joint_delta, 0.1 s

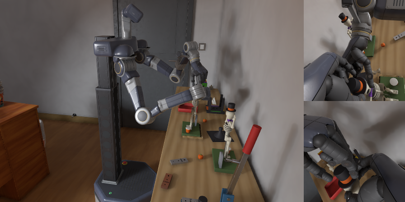R joints 37 42 -31 81 91 -91 13, 495 -111 264, -42 81 -41, 89 46 0, 29, tips 15 24 124, 24 70 125, 6 67 125, -10 43 56, -22 42 51. L joints -10 69 -34 81 44 -99 5, 488 -112 309, -1 2 -100, -57 82 2, 29, tips 15 -17 124, 15 -77 126, 6 -43 74, -9 -40 66, -21 -39 60. Torso joints 600. Base. Camera 434 -1328 648, -16 92 -35, 98 18 1

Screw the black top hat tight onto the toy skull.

R500501501500501499500485t502533488i497479493m499484493r500500500l500500500 L500500500500500500500499t500500500i500500500m500500499r500501500l500500500 B500500500
